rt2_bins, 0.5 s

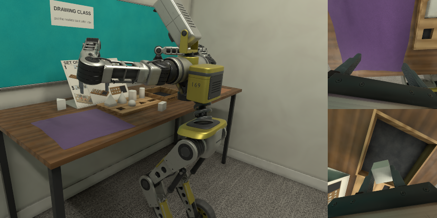R 463 -284 131, 1 0 -100, -82 -57 -1, 41. L 339 340 172, 0 0 -100, -29 -96 0, 110. Base. Camera -569 989 437, 57 -76 -31, -79 -61 5

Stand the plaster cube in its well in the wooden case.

0 112 221 129 127 128 177 183 128 128 128 128 128 128 0 128 128 128
